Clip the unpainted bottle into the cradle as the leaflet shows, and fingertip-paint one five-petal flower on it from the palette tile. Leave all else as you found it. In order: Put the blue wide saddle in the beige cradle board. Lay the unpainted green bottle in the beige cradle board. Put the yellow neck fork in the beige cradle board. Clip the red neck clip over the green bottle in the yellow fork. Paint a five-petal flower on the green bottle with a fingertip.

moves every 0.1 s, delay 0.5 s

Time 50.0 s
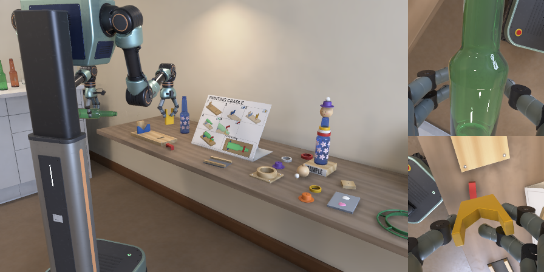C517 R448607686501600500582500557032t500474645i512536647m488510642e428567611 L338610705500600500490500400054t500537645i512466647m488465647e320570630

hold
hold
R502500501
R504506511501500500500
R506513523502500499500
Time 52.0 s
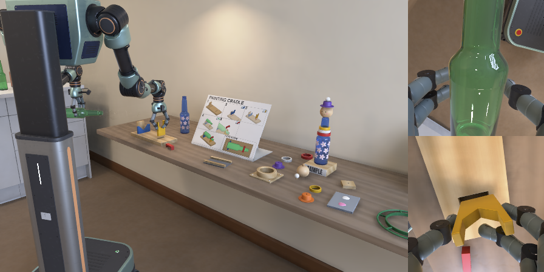C517 R440631710503600504580495559032t500474645i512535647m488510642e420561631 L325610707500600500493500400054t500537645i512466647m488465647e307570632

hold
hold
R499499498
R498501498499501500500
R497503498
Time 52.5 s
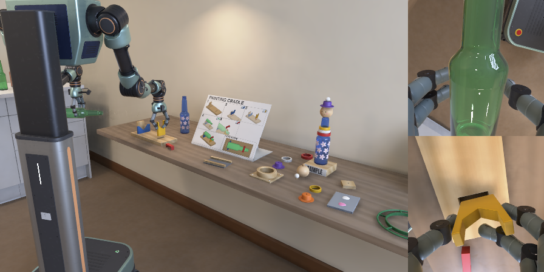C517 R440631710503600504580495559032t500474645i512535647m488510642e420561631 L325610707500600500493500400054t500537645i512466647m488465647e307570632

R497503498499501500500
R498504498
R499504498
R500504499
R500504499
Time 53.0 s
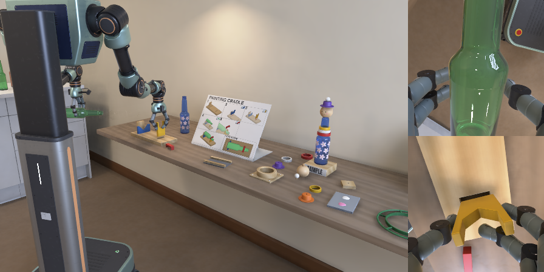C517 R439632710503600503581496559032t500474645i512535647m488510642e420561631 L325610707500600500493500400054t500537645i512466647m488465647e307570632

R500504499
R500504499
R500504499
R500504499
R500504499
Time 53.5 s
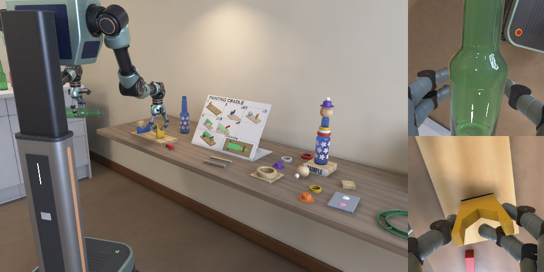C517 R439635710503600502581496558032t500474645i512535647m488510642e420560632 L325610707500600500493500400054t500537645i512466647m488465647e307570632

R500504499
R500505499
R500505499
R500499499
hold
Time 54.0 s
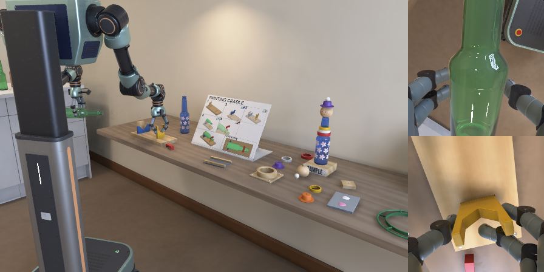C517 R439638710503600502581496558032t500474645i512536647m488510642e420560633 L325610707500600500493500400054t500537645i512466647m488465647e307570632

hold
R499499499
hold
hold
Rt500515496i500475493 L495497498500501500500
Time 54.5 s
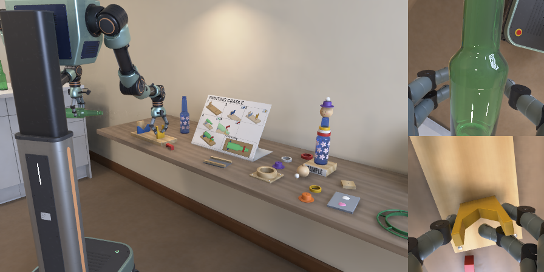C517 R439638710503600502581496558032t500474645i512535647m488510642e420560633 L325610707500600500493500400054t500537645i512466647m488465647e307570632

R499499499t500506499i500490499 L490496497
Rt500499500i500501500m500501500 L486495497500502500500
Rt500498500i500502500m500502500 L484495497
Rt500497500i500502500m500504501 L483495497500502500500
Rt500496500i500503500m500505501 L481495496500502500500
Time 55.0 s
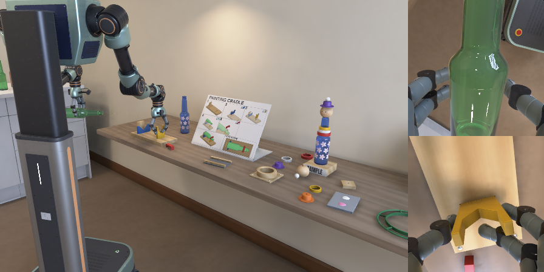C517 R439638710503600502581496558032t500473645i512535647m488510642e420560633 L324609707500600500493500400054t500537645i512466647m488465647e306570632

Rt500489500i500510499m500522503 L480494496500503500500
R500496499t500489500m500524504 L479493495500503500500
R500485499i500504500m500520503 L478493496500503500500
R500473498i500498500m500511501 L478494496500502500500
R500462497i500495500m500506500 L478494495500502500500
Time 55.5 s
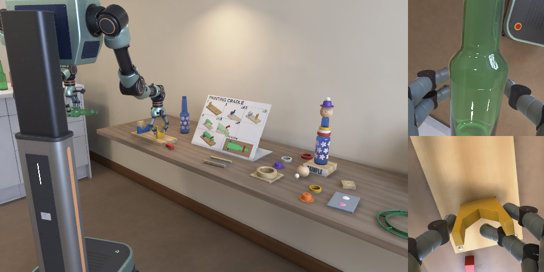C517 R439638710503600502581496558039t500470646i512539647m488513642e420560633 L316607706500600500489500401054t500537645i512466647m488465647e295570632

R499456495i500494500 L478493495500503500500
R498457492505500499500 L479493495500503500500
R497461488512500498500 L479493496500503500500
R496466484519500497500 L479494496
R496468482524500496500 L479494495500502500500
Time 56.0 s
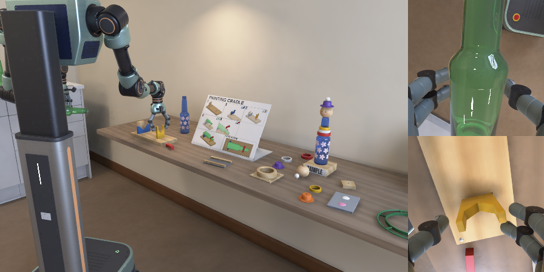C517 R439626709503600503581496558065t500459646i512543647m488539646e419561630 L303605704500600500484500401054t500537645i512466647m488465647e278568632

R496468481526500495500 L479493495500503499500
R495467480527499495500 L480493496500503500500
R495467480527499495500 L482494497501502500500
R495467479527500495500 L485495497501502500500
R496469480525500496500 L486495497500502500500
